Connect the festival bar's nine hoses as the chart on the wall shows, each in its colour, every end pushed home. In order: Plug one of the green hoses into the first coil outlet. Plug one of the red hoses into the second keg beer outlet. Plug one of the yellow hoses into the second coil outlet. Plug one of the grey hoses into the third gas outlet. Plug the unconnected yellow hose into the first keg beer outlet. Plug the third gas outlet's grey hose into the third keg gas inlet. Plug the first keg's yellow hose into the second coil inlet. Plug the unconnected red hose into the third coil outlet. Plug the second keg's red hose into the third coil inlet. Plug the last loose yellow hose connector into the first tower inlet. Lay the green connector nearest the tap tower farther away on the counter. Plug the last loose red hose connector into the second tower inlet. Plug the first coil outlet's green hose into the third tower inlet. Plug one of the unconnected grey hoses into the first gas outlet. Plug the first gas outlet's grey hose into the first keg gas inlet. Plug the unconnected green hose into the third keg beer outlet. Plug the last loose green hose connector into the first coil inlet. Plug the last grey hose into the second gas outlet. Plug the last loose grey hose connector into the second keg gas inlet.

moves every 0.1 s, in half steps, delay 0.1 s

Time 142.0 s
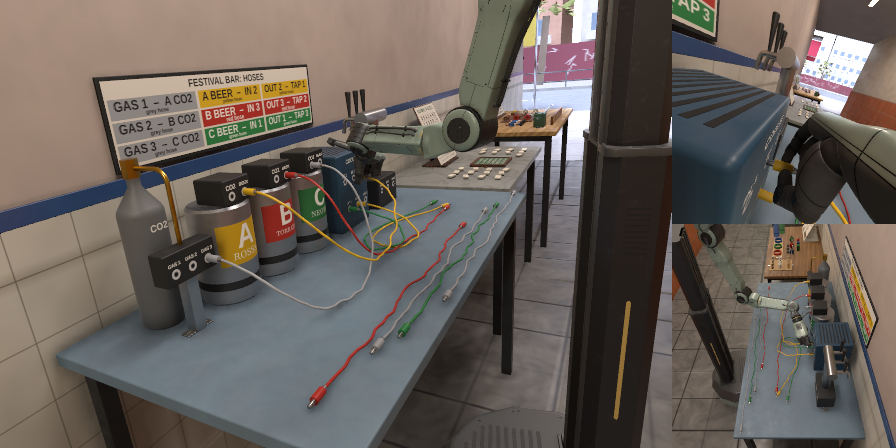C518 R514587631480589540551474582001t520540628i524568631m508554576r486552567e574537520

R492498506t503516492i503484490
R491500504t503518491i503482489
R490502503t504520490i502481488
Rt505522488i502479486
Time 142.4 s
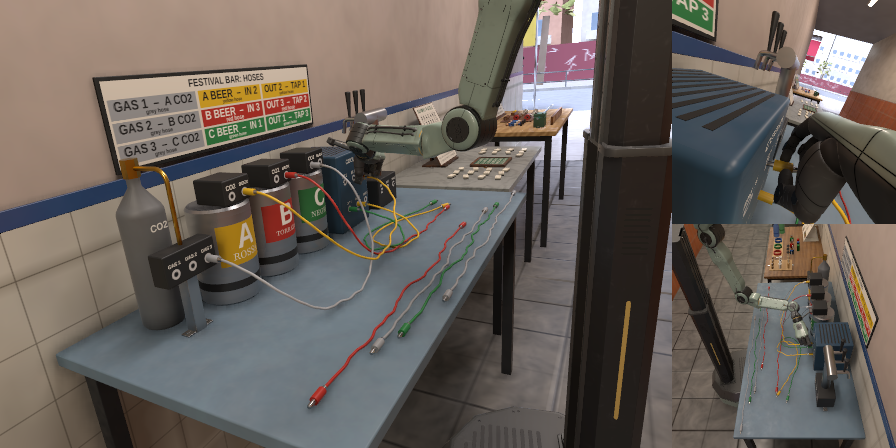C518 R514587631480589541551474582001t519541628i527568630m508554576r486552567e573537520

hold
hold
hold
hold
R492500499502506503500
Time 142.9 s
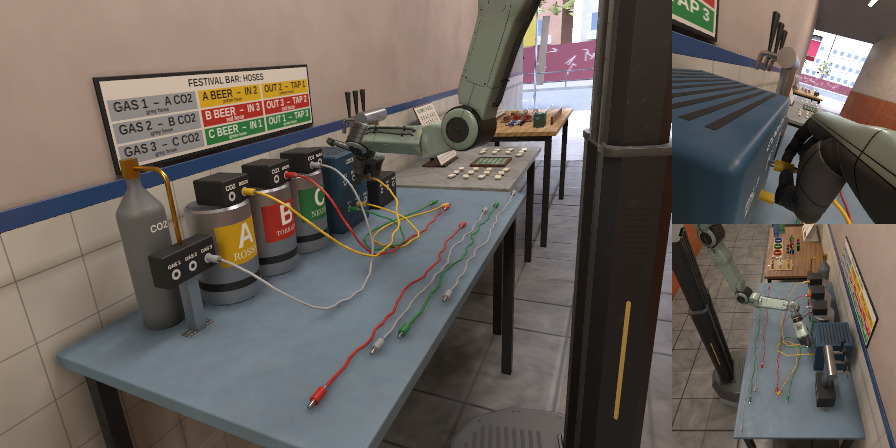C518 R514587631480589541551474582000t518541628i525568630m508554576r486552567e573537520

R490498497503512505500
R489500498
R488502501
R491502501500500500500
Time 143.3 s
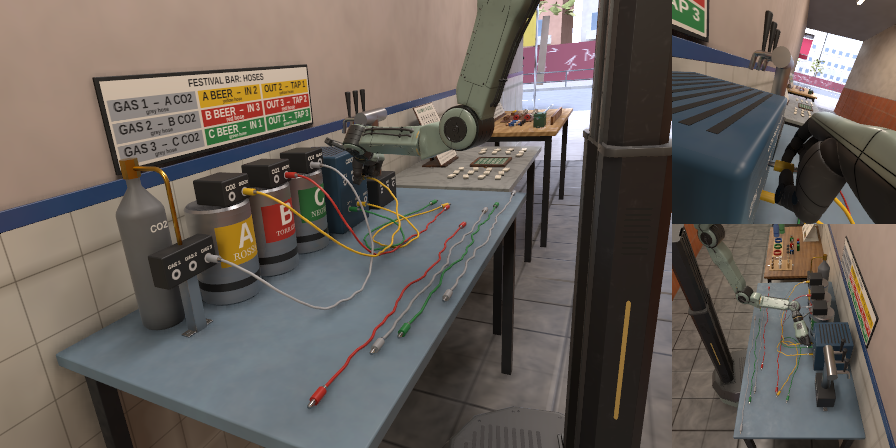C518 R513587631480588543556474578000t518541628i525568630m508554576r486552567e572536521

R494502502
R493500505
hold
R492498503
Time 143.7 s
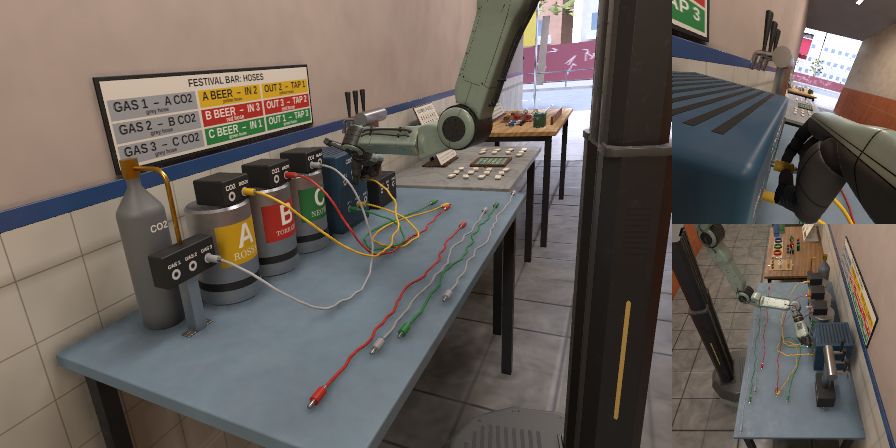C518 R513587631480588543557474578000t518541628i525568630m508554576r486552567e571536521

R491498501
hold
hold
R493500500500502500500
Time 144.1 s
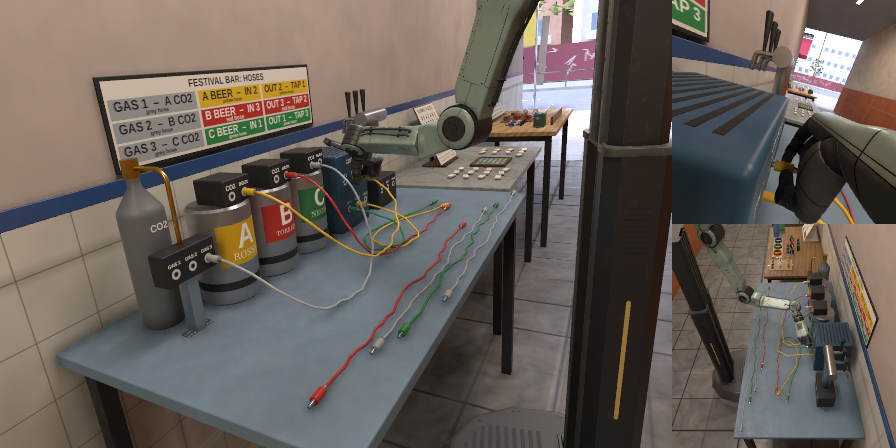C518 R513587631480588543557474578000t518541628i525568630m508554576r486552567e571536521

R493500497501502502500
R488496501501502502500
R480494507
R477496512
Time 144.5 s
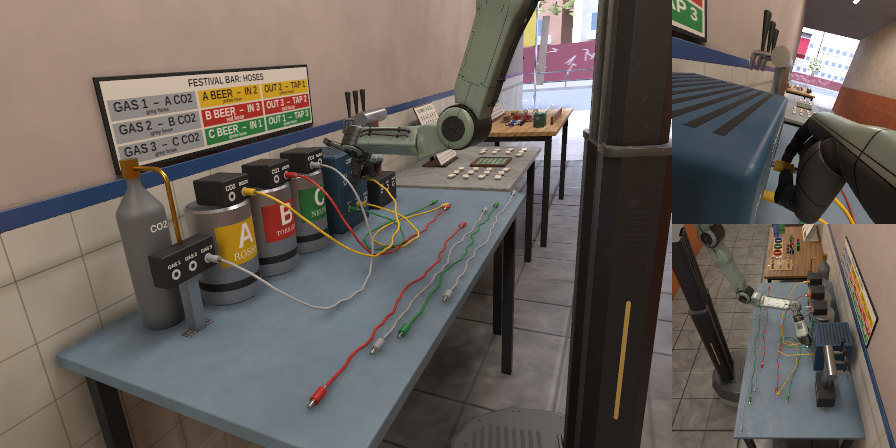C518 R512587631481588544558474577000t518541628i524568630m508554576r486552567e571536522

R473498514
R470496514
R470496514
R470496514
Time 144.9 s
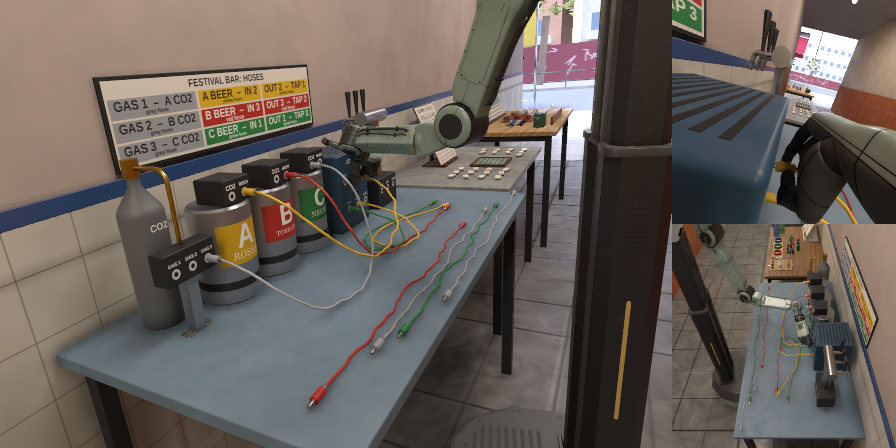C518 R512587632481588544559474577000t515542627i524568630m508554576r486552567e569535523

R474494511
R483496504
R496498501
R502500499
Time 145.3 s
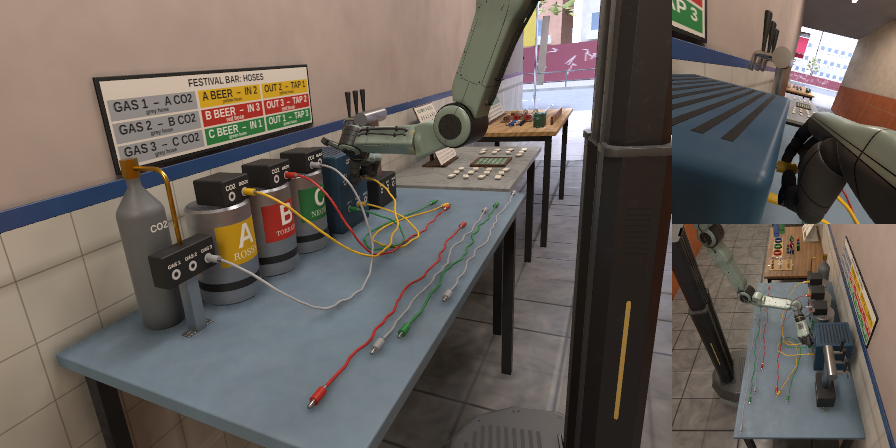C518 R511587632480588544559475577000t515542627i524568631m508554576r486552567e569535523

R505500497
hold
hold
R502498499
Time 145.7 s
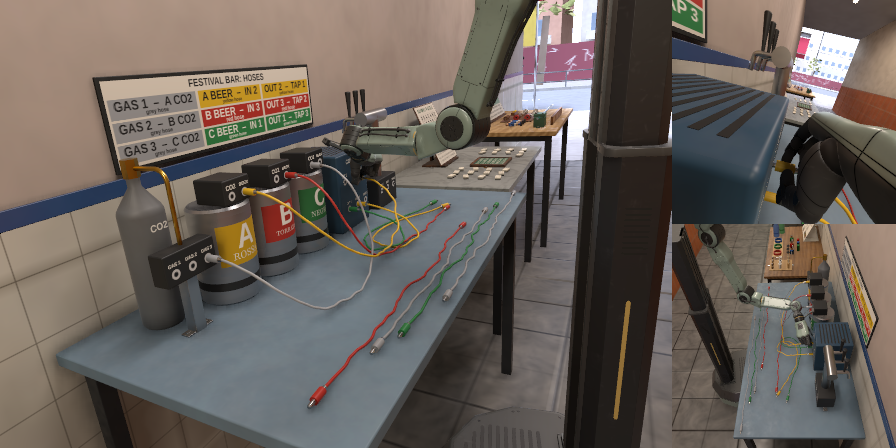C518 R512587632480588544558474577000t517542627i525568631m508554576r486552567e570536522

hold
Rt507519490i504481488m500501499
R500500497t507515493i503485491m500501498r500501498
Rt506511495i502488493m500501497
R493498500t506509496i502490495m500500499r500501499
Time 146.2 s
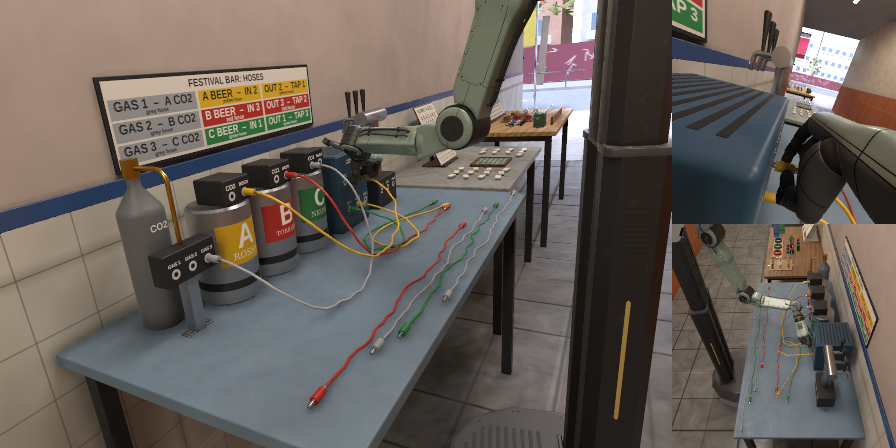C518 R512587632480588544558474577001t517542627i525568631m508555575r486552567e571536522

R485494506t505510496m500500501r500500501
R481496511t505512495i502489494
R478502513t505514494i502487492
R474500516t505516493i503485491m500499501
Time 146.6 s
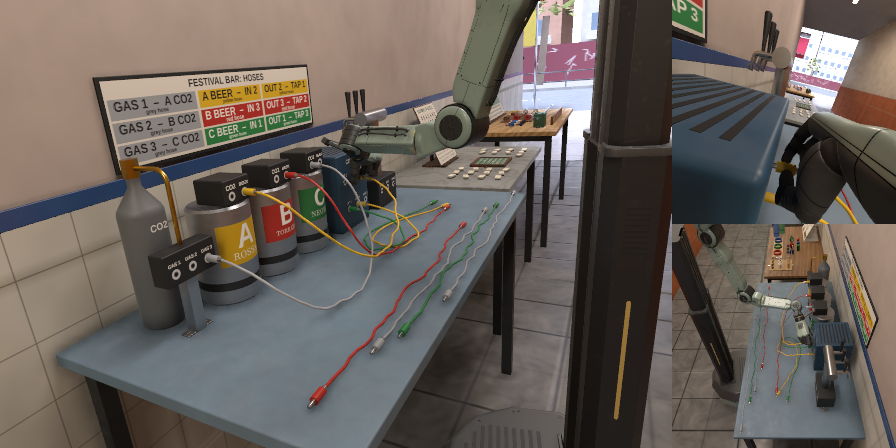C518 R512587632481588544559474577001t517541627i525568631m508555574r486552566e569535523

R473496517t506518492i503483490
R475494513t509520491i504481488r500499501
R479496508t510522489i504479486
R492496503
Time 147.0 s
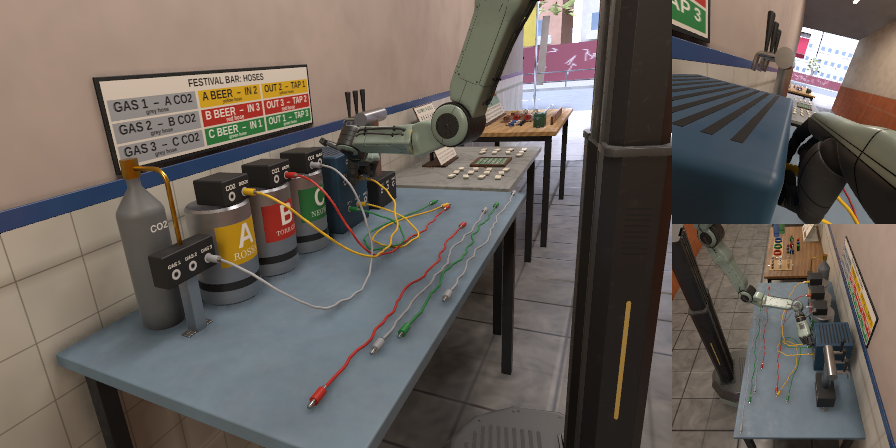C518 R510587633481588544559474577000t514542627i526568631m508554575r486552567e568535524

R508498497
R514500495t510521489
R515500494
R513500493t508520490i503481487
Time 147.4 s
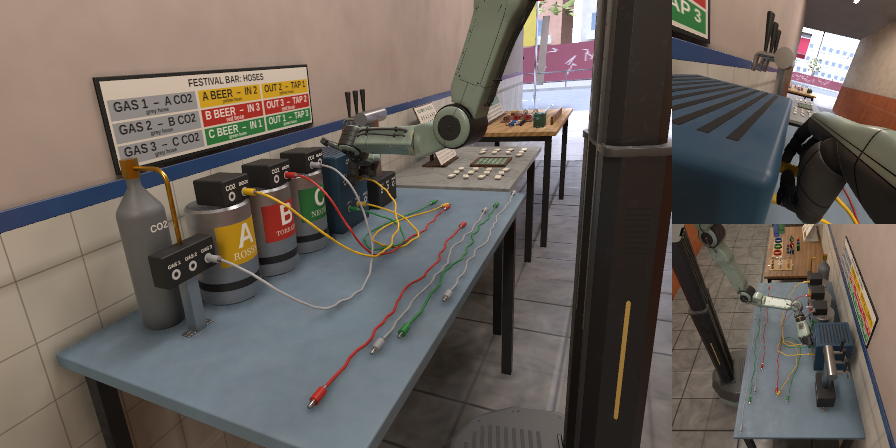C518 R511587632480588544558474577000t516541627i525568631m508554575r486551567e569536522

R510498497t508522489i504479486
hold
Rt508522488
Rt507520490i503481487
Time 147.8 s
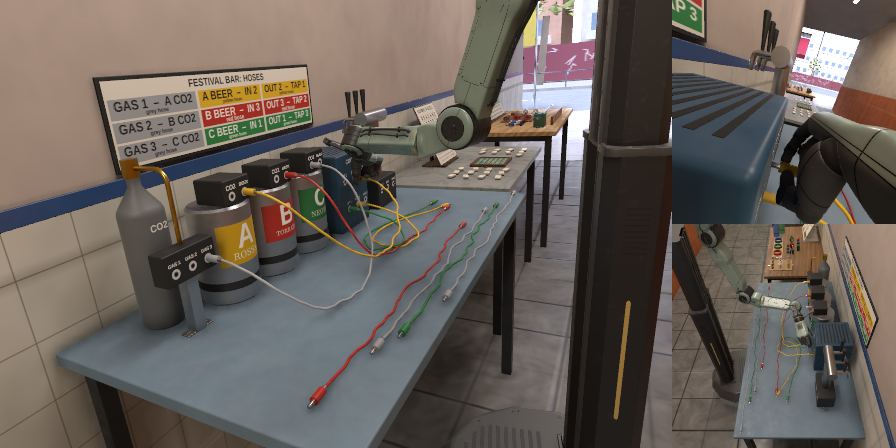C518 R513587632480588544558474577000t517541628i525568631m508554575r486551567e571536522

R497500500t505514493i502486491
Rt501504499i500496498
R500500500t500499500i499500500
R502500499i499501500
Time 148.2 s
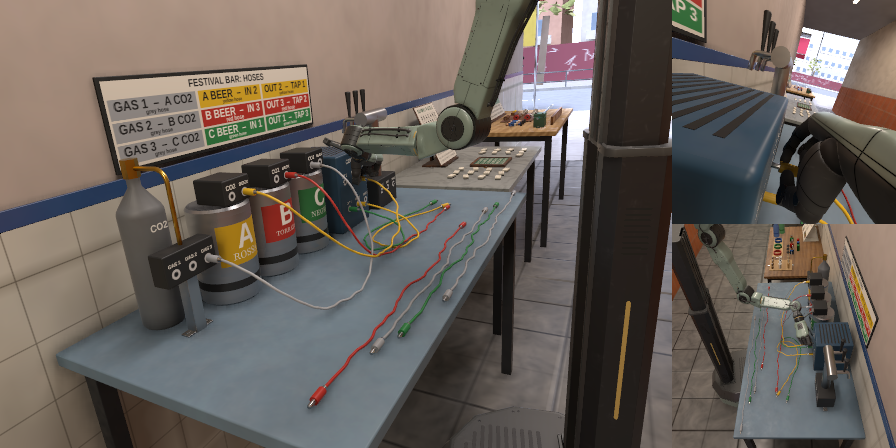C518 R512587632480588544558474577001t516541628i526568631m508554575r486551567e571536522

Rt501499500i500501500
Ri500501500
Rt501497500i499505500m500499503r500499502
Rt503495500i499508499m500499507r500499506
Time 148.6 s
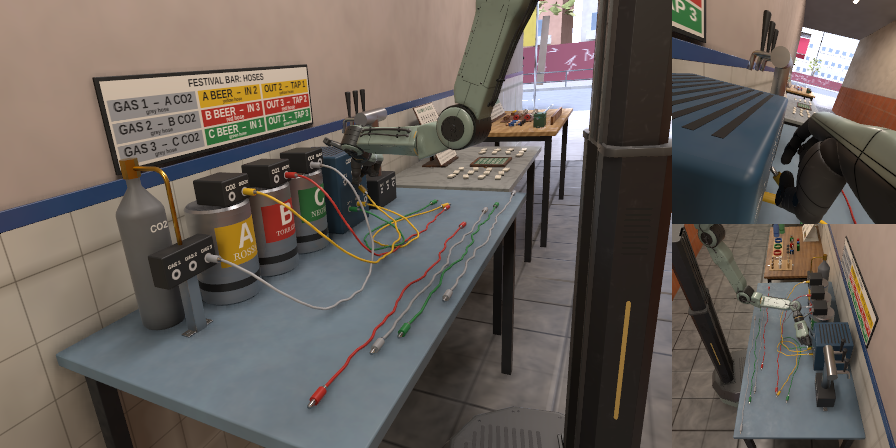C518 R513587632480588544558474577003t517540628i525569631m508554575r486551567e571536522

Rt504496500i499506499m500501508r500499506
Rt504499501m500500507r500499507
Rm500500507r500499506
R502500499r500498505
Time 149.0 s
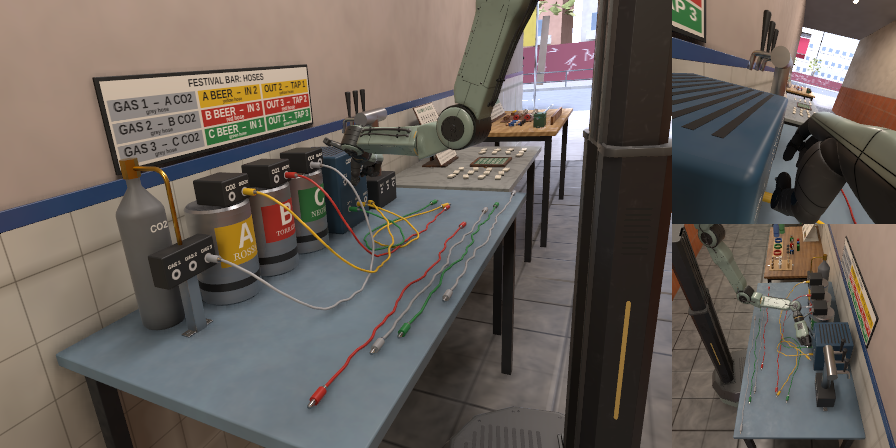C518 R513587632480588544558474577010t521535628i524576631m508554584r486550574e571536522

R505500497m500500504r500499503
R514502492
R523504488
R528504485
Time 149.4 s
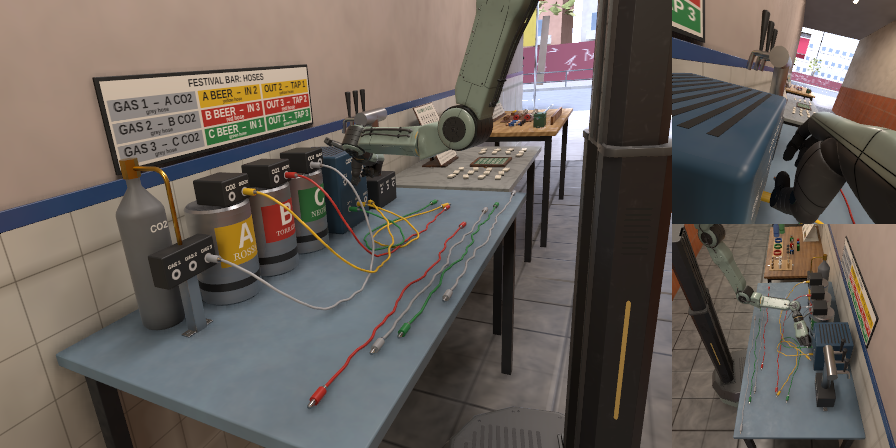C518 R514587631480588544558474577009t522536629i524576631m508553589r486548579e572537521

R527504486
R516504491
hold
Rt501500500
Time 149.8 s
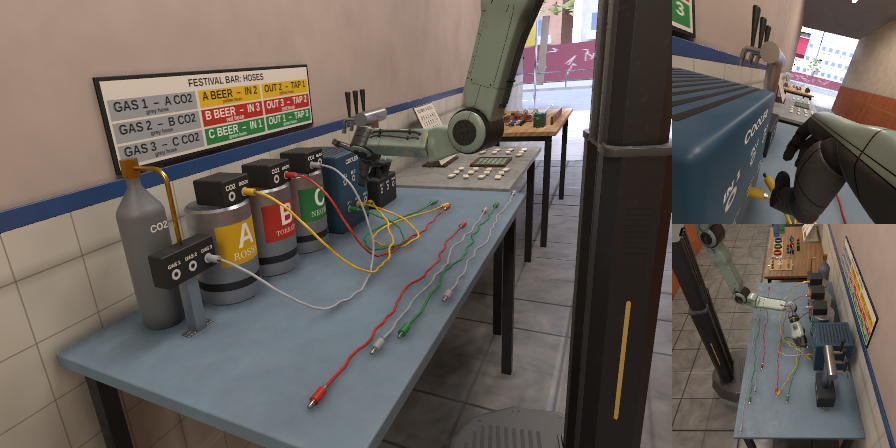C518 R519588628480588544558474577009t522536629i524576631m508553590r486548579e576538517

hold
Rt501502500i500498500
R500500497t500505500i500495500
R502502496
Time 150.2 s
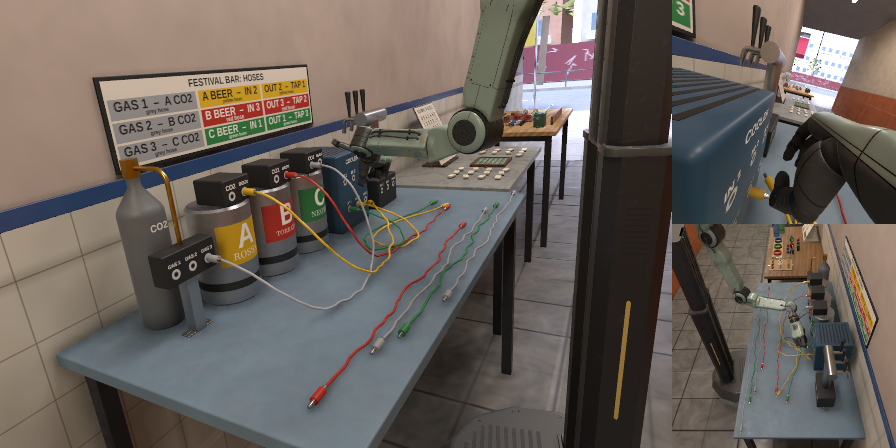C518 R519588628480588544558474577009t522536629i524576631m508553590r486548579e576538517

Ri501495500
Ri501495500
Rt500502500i501495500
Rt500503500i500495500
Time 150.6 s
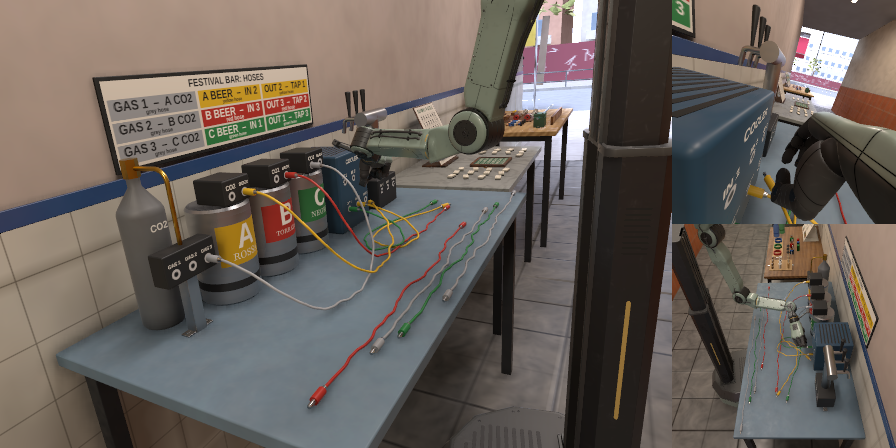C518 R519589628480588544558474577001t522541629i525570631m508553590r486548579e577538517

R498500501t500504500i500495500
R497500502t500504500i500496500
R494500502t500504500
R492498503t500504500
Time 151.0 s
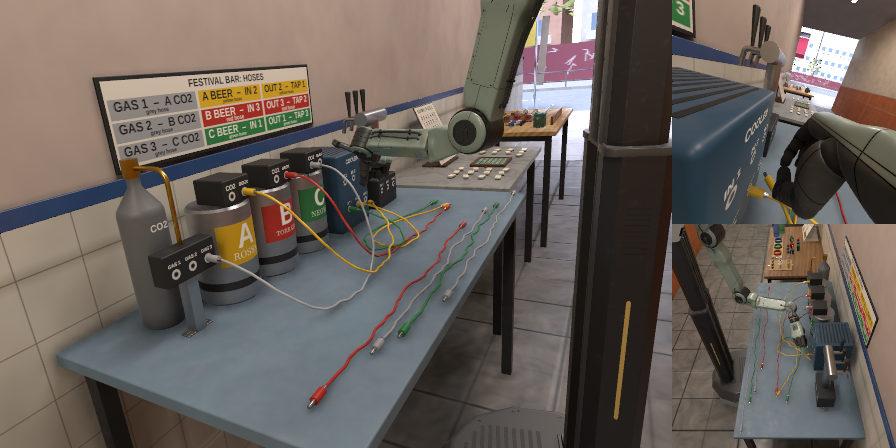C518 R519588628480588544558474577000t522545629i525564631m508553590r486548579e576538517

R486498505t500505500
R481498508t500502498i500497498
R481496511t500502498m500500497r500500497
R483498514i501497498m500499496r500500496
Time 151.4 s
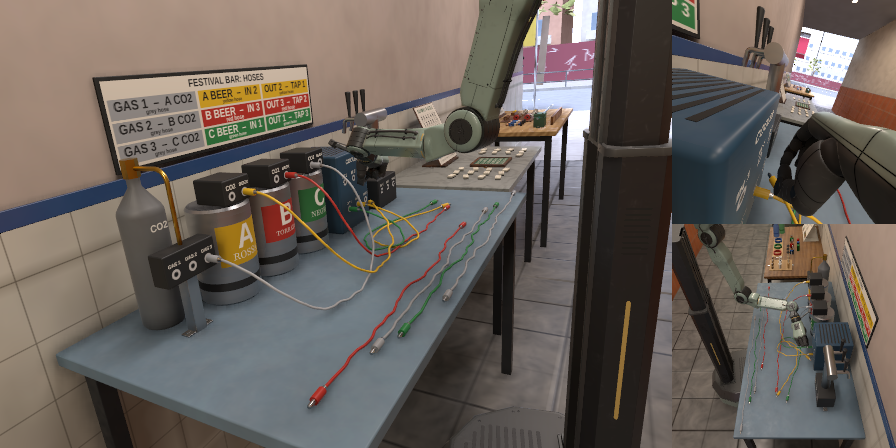C518 R516588629480588544558474577000t522548629i525564631m508553590r486548579e574537519

R485500510
R488500504m500500496r500501497
R493500500
Rr500501498
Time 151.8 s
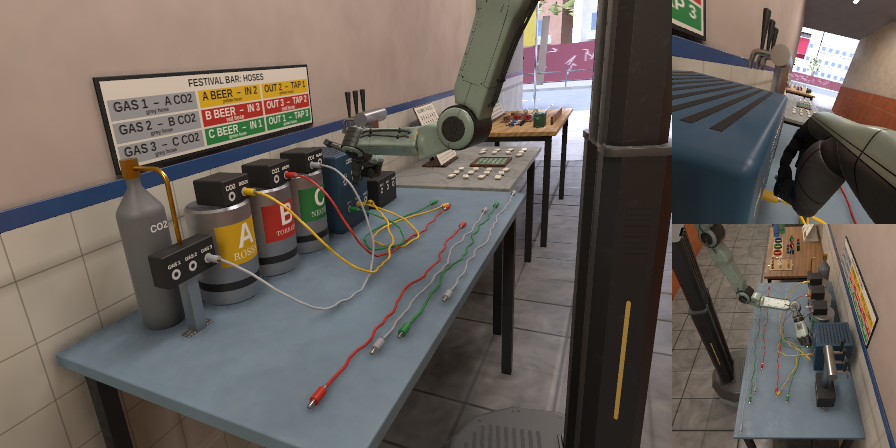C518 R513588631481588544558474577000t522547629i526563630m508552585r486549575e571536521

Rm500500499
hold
R503500498t500501499i500498499
R513500488t500498500i499503500m500500501r500499502
R526502474t500493500i498509500m499500505r500499505
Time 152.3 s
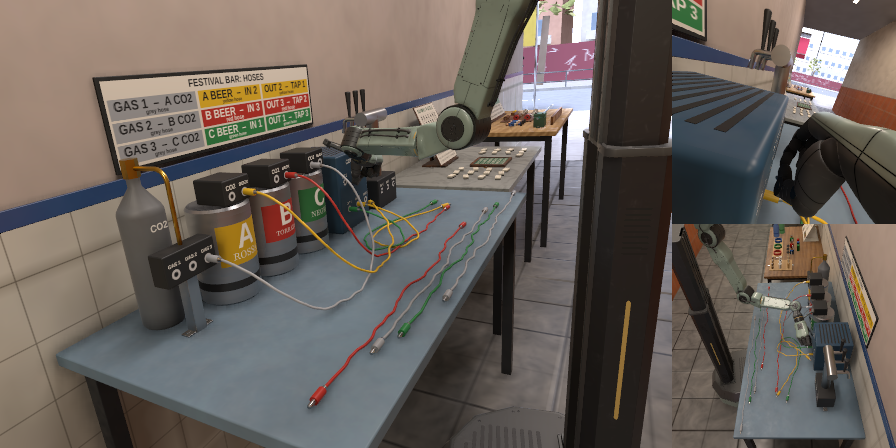C518 R512588631480588544558474577000t522547628i526563630m508553583r486550573e571536521

R536504457501504502500t500490501i498513500m499500507r500499506
R539508445501510504500t500492500m500499504
R538514436499518508500m500500502
R536520430498524514500
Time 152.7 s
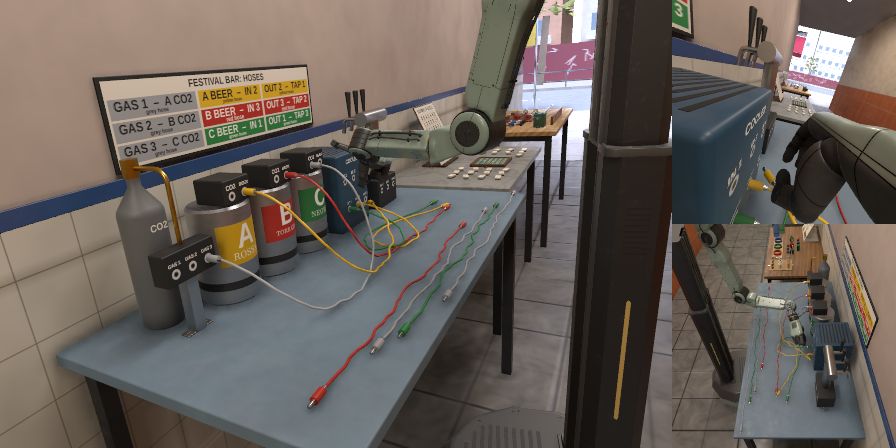C518 R520589623481587545561475575006t522538629i524575630m508552589r486548579e578539514

R532526428499530516500
R529530430498532514500
R524530431496532515500
R523536432497532517500
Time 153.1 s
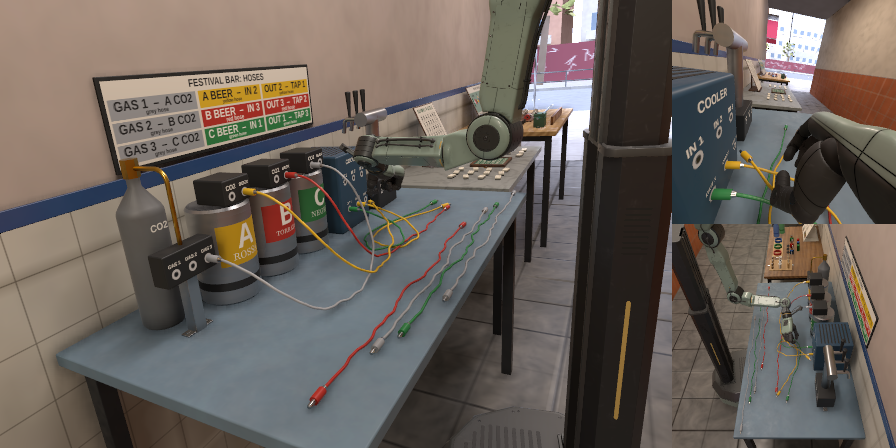C518 R527594607481586548578484561008t522537628i523576630m508552589r486548579e584541507

R520540434497532517500
R516546437496532515500
R512546447497526512500
R507544461497520510500
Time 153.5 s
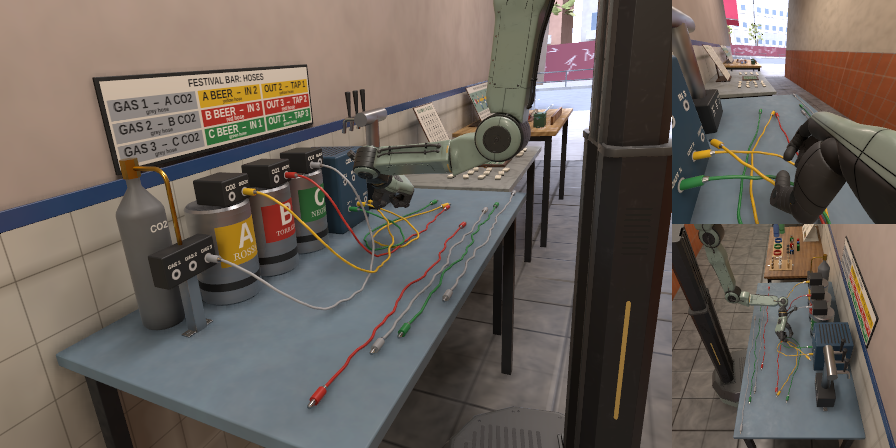C518 R532602593482584551591495540008t522537628i523576630m508552589r486548579e587541503

R503536476
R500528486
R500520493498500501500
R500510497
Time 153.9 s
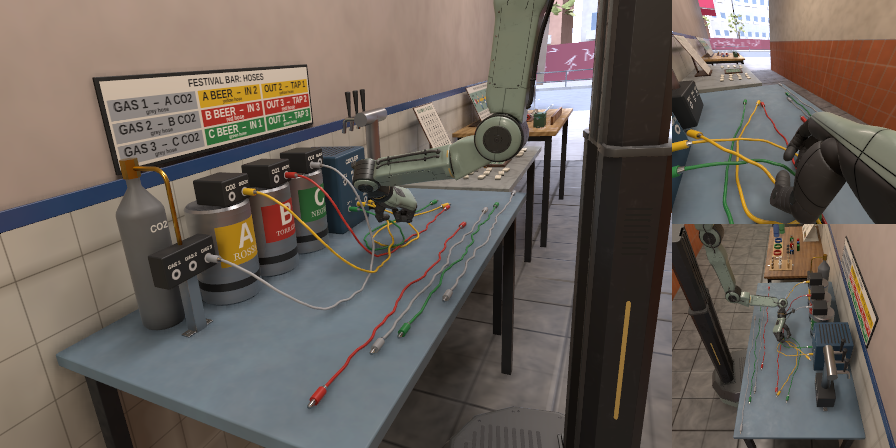C518 R533610587483584552595499532008t522537628i523576630m508552589r486548579e586541503

R499504498
hold
R500500500
hold
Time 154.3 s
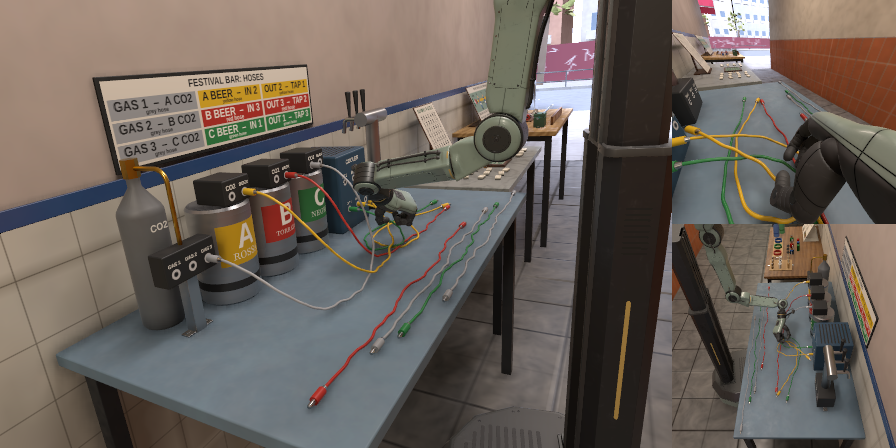C518 R533612586483584552595500532008t522537628i523576630m508552589r486548579e586541503

hold
R500502500
R497508507
R494516516
R492524520
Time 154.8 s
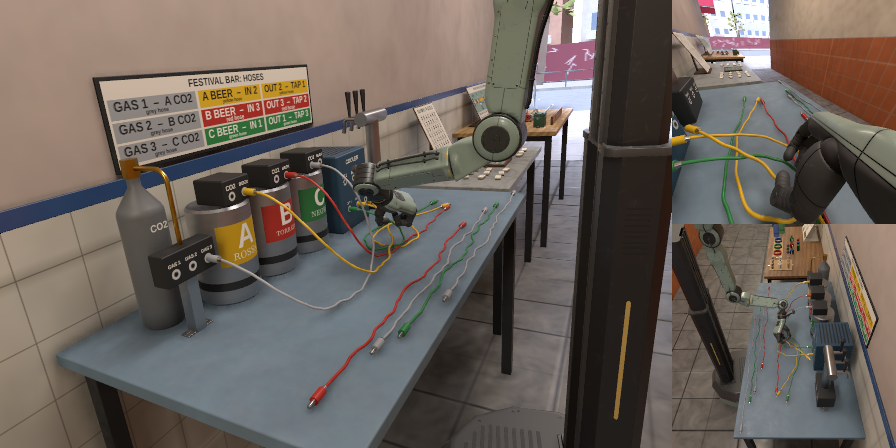C518 R532613587483584552595500532008t522537628i523576630m508552589r486548579e586541504

R492526523
R492524520
R495520513
R496514508
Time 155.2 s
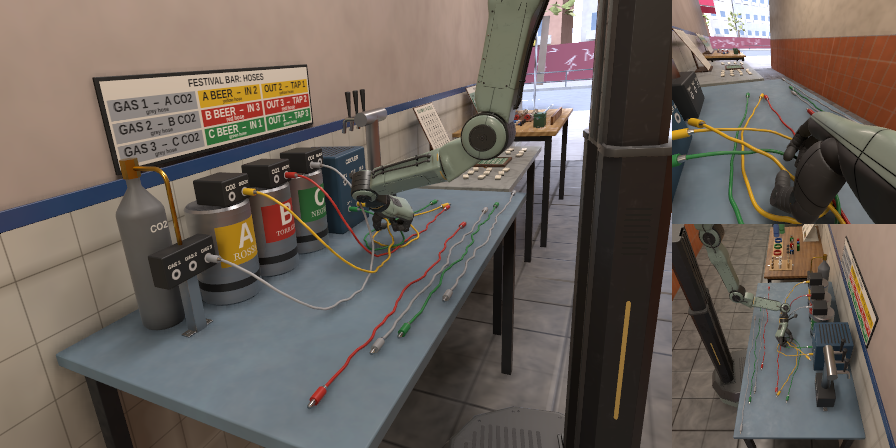C518 R530619592483584552595500532008t522537628i523576630m508552589r486548579e580540507

R499508506
R498504504
hold
hold
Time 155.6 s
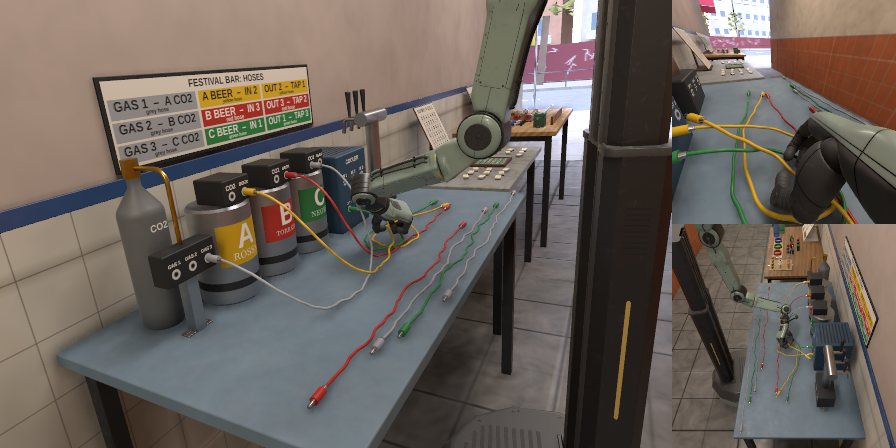C518 R530620593483584552595500532008t522537628i523576630m508552589r486548579e579540509

hold
Rt500503500i500498500
Rt500505500i500495500
R500498500
